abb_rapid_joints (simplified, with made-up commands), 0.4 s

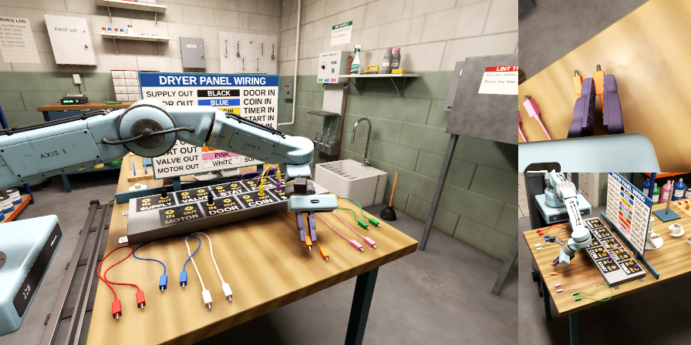R joints 8 71 3 40 -76 100 -97, 720 -216 48, -24 -64 -73, -94 34 0, 11. Torso joints 447. Base. Camera 445 -574 358, 40 85 -35, 91 -42 1
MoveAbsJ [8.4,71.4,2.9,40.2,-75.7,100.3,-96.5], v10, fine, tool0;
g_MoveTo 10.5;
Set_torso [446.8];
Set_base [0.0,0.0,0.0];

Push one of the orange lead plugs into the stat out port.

MoveAbsJ [10.1,66.4,5.6,46.6,-73.1,97.2,-94.5], v80, fine, tool0;
g_MoveTo 0.0;
Set_base [0.0,0.2,0.0];
